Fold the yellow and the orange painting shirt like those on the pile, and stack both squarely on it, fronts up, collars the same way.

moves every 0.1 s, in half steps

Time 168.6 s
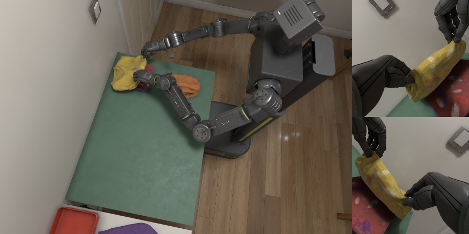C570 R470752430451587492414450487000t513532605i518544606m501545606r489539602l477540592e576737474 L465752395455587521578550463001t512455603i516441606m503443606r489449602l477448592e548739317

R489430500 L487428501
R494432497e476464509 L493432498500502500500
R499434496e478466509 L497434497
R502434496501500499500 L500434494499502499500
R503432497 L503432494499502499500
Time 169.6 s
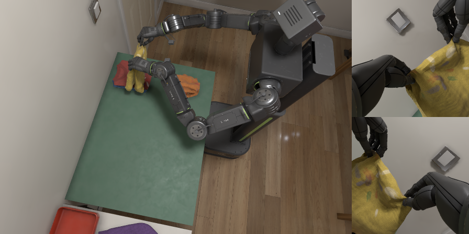C570 R469724428454588493413453487000t513532605i518544606m501545606r489539602l477540592e567723476 L463724393458588522578547460001t512455603i516441606m503443606r489449602l477448592e539725316

R506438486502500496500 L505438487497504494500e482458495
R506446486502500496500 L505446487
R506452486502500496500 L505454485496502496500
R508462485500500494500 L505462485496502496500
R509470483500500494500 L506468483
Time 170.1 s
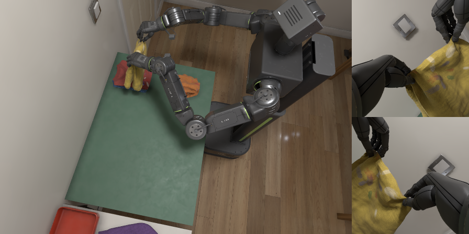C570 R470713425457590493411457486000t513532605i518544606m501545605r489539602l477540592e562717474 L464713390462590521579544457001t512455603i516441606m503443606r489449602l477448592e536718315

R512478478 L511478479499504496500
R518484472502500496500 L515482472499504496500
R526486463502500496500 L523486463
R533488453502500496500 L532488455497502497500
R539490448500500494500e488482490 L536492448497502494500
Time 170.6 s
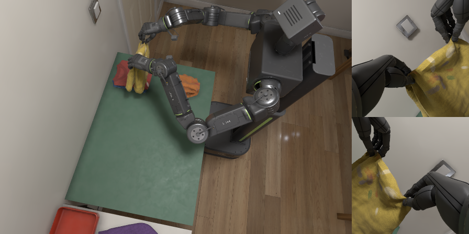C570 R474709419460591494410460486000t513532605i518544606m501545605r489539602l477540592e560715471 L467709384464591520579541455001t513455603i516441606m503443606r489449602l477448592e537716309

R542492445e487474495 L539492445
R542492448e489468500 L539494448499504496500
R537494452500500497500e489466500 L537494452497504497500
R530494464e490468501 L530494462e519488458
R522496474500500497500e493474501 L522496474e513484467
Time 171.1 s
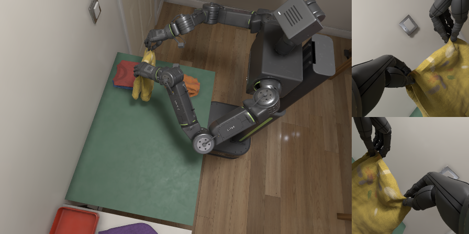C570 R481708408462592494409462486000t513532605i518544606m501545605r489539602l477540592e558709471 L475708373467592520579538452001t513455603i516441606m503443606r489449602l477448592e542715298

L515496486499500499500
R509498495 L507498496
hold
hold
hold
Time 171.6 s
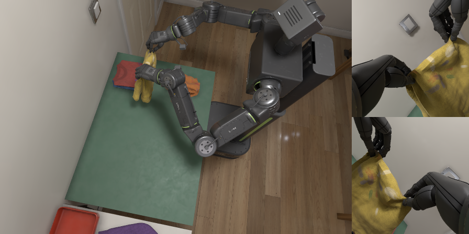C570 R483708406463593494408462486000t513532605i518544606m501545605r489539602l477540592e557707471 L476708371468593519579538452001t513455603i516441606m503443606r489449602l477448592e543713296

hold
hold
L503498500
hold
hold
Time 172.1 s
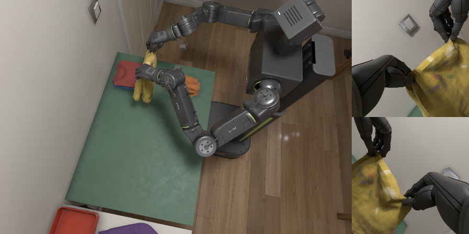C570 R483708406463593494408462486000t514532605i518544606m501545605r489539602l477540592e557707471 L476708371468593519579538452001t513455603i516441606m503443606r489449602l477448592e543713296

hold
hold
hold
hold
hold
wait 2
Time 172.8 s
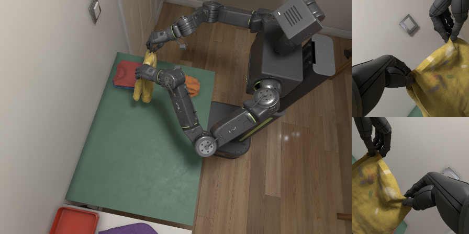C570 R483708406463593494408462486000t514532605i518544606m501545605r489539602l477540592e557707471 L476708371468593519579538452001t513455603i516441606m503443606r489449602l477448592e543713296

B498505500
B494513500
B490523500
B486532500
B483541500
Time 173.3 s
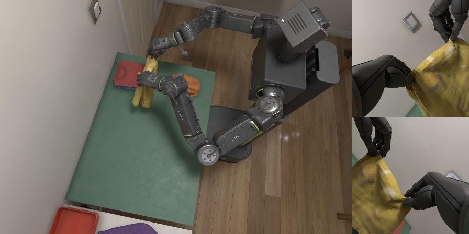C570 R486708395463593494408462486000t514532605i518544606m501545605r489539602l477540592e559707461 L479708360468593519579537452001t513455603i516441606m503443606r489449602l477448592e545713286

B480548501
B477553501
B475557501
B474561500
R503498500 B473563500
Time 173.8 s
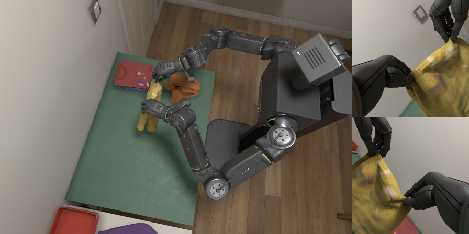C570 R492708362463593494408462486000t514532605i518544606m501545605r489539602l477540592e566707430 L486708327468593519579538452001t513455603i516441606m503443606r489449602l477448592e551713255

B473563501
B474561501
B475558501
B477554500
B479548500
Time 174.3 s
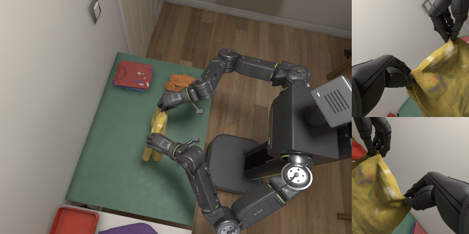C570 R499708328463593494408462486000t514532605i518544606m501545605r489539602l477540592e573707396 L493708293468593519580538453001t513455603i516441606m503443606r489449602l477448592e559713221

B482542500
B486534501
B490525501
B493515500
B497506500
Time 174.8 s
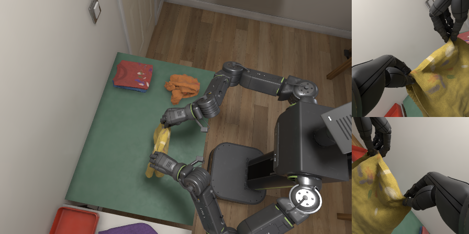C570 R502708312463593494408462485000t514532605i518544606m501545605r489539602l477540592e577707378 L496708277468593519580538453001t513455603i516441606m503443606r489449602l477448592e563713203

hold
hold
hold
hold
hold
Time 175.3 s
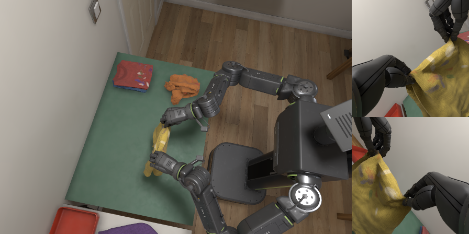C570 R502708313463593494409462485000t514532605i518544606m501545605r489539602l477540592e577707378 L496708278468593519580538453001t513455603i516441606m503443606r489449602l477448592e563713203

hold
hold
hold
hold
hold
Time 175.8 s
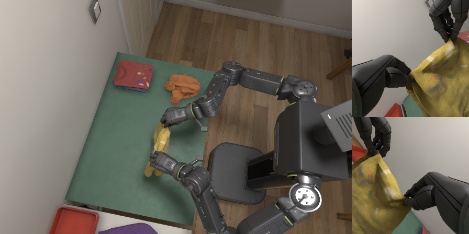C570 R502708313463593494409462485000t514532605i518544606m501545605r489539602l477540592e577707378 L496708278468593519580538453001t513455603i516441606m503443606r489449602l477448592e563713202

hold
hold
hold
hold
hold
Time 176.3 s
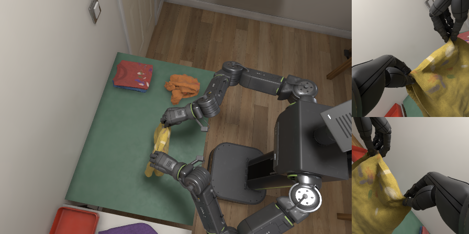C570 R502708313463593494409462485000t514532605i518544606m501545605r489539602l477540592e577707378 L496708278468593519580538453001t513455603i516441606m503443606r489449602l477448592e563713202

hold
hold
hold
hold
hold
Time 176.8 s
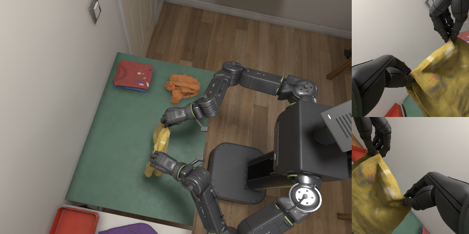C570 R502708313463593494409462485000t514532605i518544606m501545605r489539602l477540592e577707378 L496708278468593519580538453001t513455603i516441606m503443606r489449602l477448592e563713202

hold
hold
hold
R511500503 L511500503
R522502507e506494516 L522502507
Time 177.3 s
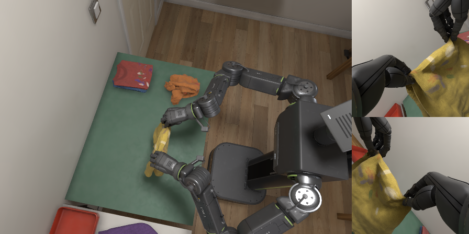C570 R503708313463593494409462485000t514532605i518544606m501545605r489539602l477540592e577707378 L497708278468593519580538453001t513455603i516441606m503443606r489449602l477448592e563713202

R539508513e515486535 L539506513e506498489
R554510518e522478548 L553510519e508490482
R567516523e529472558 L567516523e509488478
R574518524e533466562 L575518523e511484476
R578520523e534460561 L577520522e511484476
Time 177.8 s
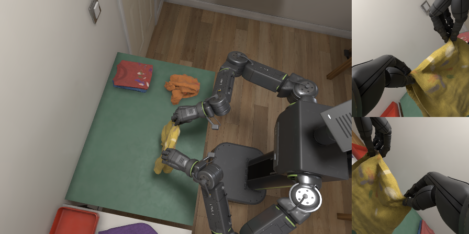C570 R515711317462592494409462485000t514532605i518544606m501545605r489539602l477540592e582703388 L509711282467592519580538453001t513455603i516441606m503443606r489449602l477448592e565712199

R576522520e533456554 L576522520e509480478
R569522516e529460544 L566522516499502499500e508486482
R558522510e524468535 L556522511
R545520505e515478519 L544520503
R535518500e509480513 L537518499
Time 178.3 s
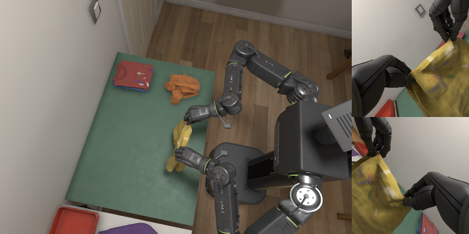C570 R527716319462592494409462485000t514532605i518544606m501545605r489539602l477540592e587696397 L521716284467593519579538452001t513455603i516441606m503443606r489449602l477448592e567710195

R530518497e504486504 L530518497
R526518495e504488507 L526518495
R526518495e501488501 L524518497
R523518495e500488500 L523518495
R521518497e501494501 L521518497
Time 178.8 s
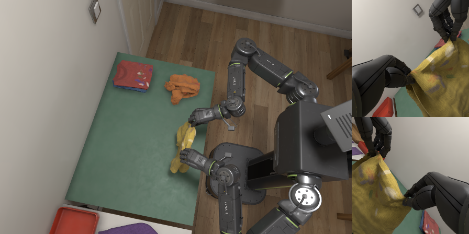C570 R533720318463593494409462485000t514532605i518544606m501545605r489539602l477540592e588693398 L526720284468593519579537452001t513455603i516441606m503443606r489449602l477448592e570711193

R517520498e501494501 L517518498
R513520499e501492501 L513520499
R508522500e501496501 L510524499
R501524501 L500524500
R490526504500500497500 L489526502500500497500
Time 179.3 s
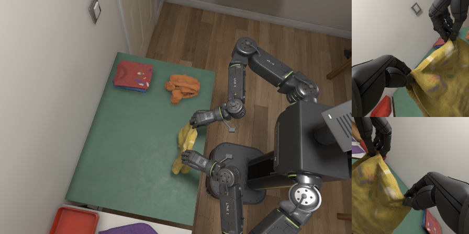C570 R534725318463593494409462485000t514532605i518544606m501545605r489539602l477540592e588692398 L527725283468593519579537452001t513455603i516441606m503443606r489449602l477448592e572713191

R477530505 L476528506
R463530507500500494500 L464530508499500496500
R454532509500500494500 L454532509496500496500
R450532511502500493500e492506491 L450532511495500494500
R449532512502500493500e491504490 L449532512495500494500
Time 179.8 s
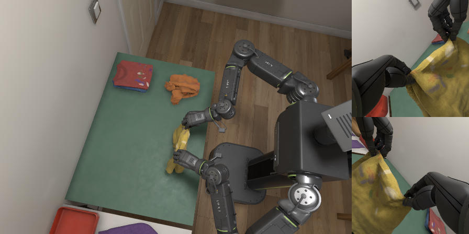C570 R525732319467594495407467485000t514532605i518544606m501545605r489539602l477540592e588695397 L518732285472594517581533451001t513455603i516441606m503443606r489449602l477448592e570716194

R450532511502500493500 L450532511497500494500t505470480
R454532509500500494500 L454532509497500494500l500501500
R457532509500500494500e492520488 L459532508497500494500
R460532510500500494500e489522485 L460532510496500496500e489520529
R460534510502500493500 L460532510496500496500e489518529
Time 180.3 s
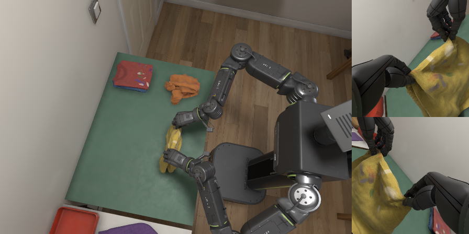C570 R515740321472596495405472485000t514532605i518544606m501545605r489539602l477540592e586698395 L509740287476596514582528450001t513455603i516441606m503443606r489449602l477448591e567718200

R460534507502500493500 L460534510496500496500e487516528
R461534508502500493500 L461534508497500494500
R461534508502500493500 L460534507497498494500
R461534508502500493500 L461534508496498493500
R461534508500500494500 L461534508495500494500
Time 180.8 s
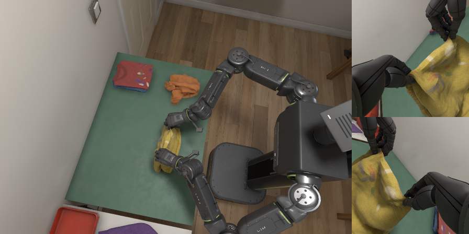C570 R506747323478597497404477484000t514532605i518544606m501545605r489539602l477540592e583700391 L500747289481597512583523450001t513455603i516441606m503443606r489449602l477448591e564721205

R461534508500500494500 L461536508495500494500
R461536508502500493500 L461536508496500496500
R463536507502502493500 L463534507496500496500
R464536508502502493500 L464534508496500496500
R466534507500500494500 L464534508497500494500
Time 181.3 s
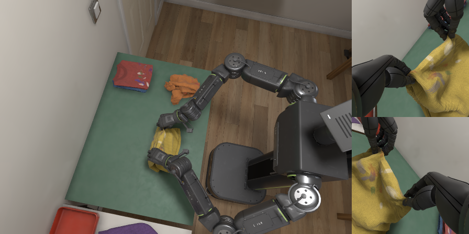C570 R498755325483598497403483485000t514532605i518544606m501545605r489539602l477540592e580703385 L491755290485598509584517449001t513455603i516441606m503443606r489449602l477448591e561722212

R464534508500500494500e484508468 L466536507497500494500
R466536507500500494500e482504465 L466536507497500494500
R464538508502500493500e483510461 L466538507496498496500
R464540508502500493500e482514457 L464540508496498496500
R463542507502500493500 L463542510495500494500
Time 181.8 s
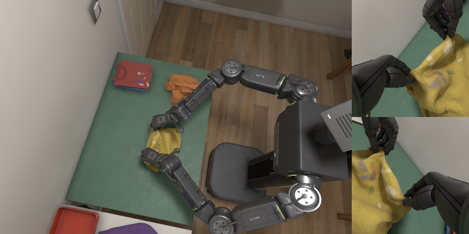C570 R490764326488599498402488484000t514532605i518544606m501545605r489539602l477540592e576705378 L483764292490599506585512449001t513455603i516441606m503443606r489449602l477448591e559723220

R461544508502500493500 L461544508495500494500
R461546508502500493500 L461546508495500494500
R461546508500500494500 L463544507496500496500
R467542506502500496500 L467542506496500496500
R471536507502502496500 L471536507497500497500
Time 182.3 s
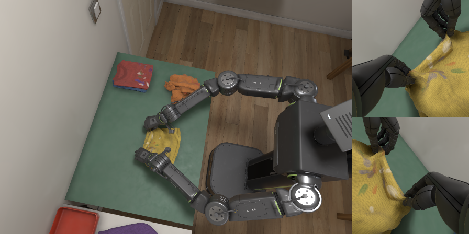C570 R482774328493600498402493484000t514532605i518544606m501545605r489539602l477540592e573710366 L475774293494600503585506448001t513455603i516441606m503443606r489449602l477448591e556723232

R480526505 L480526505
R487518504 L487518504499498499500
R496510501501500499500
hold
hold
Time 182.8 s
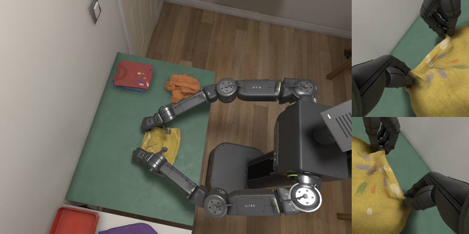C570 R479777328495600499401495485000t514532605i518544606m501545605r489539602l477540592e572712358 L472777294495600503586505449001t513455603i516441606m503443606r489449602l477448591e555723238

L503498500
hold
hold
hold
hold
R506496500
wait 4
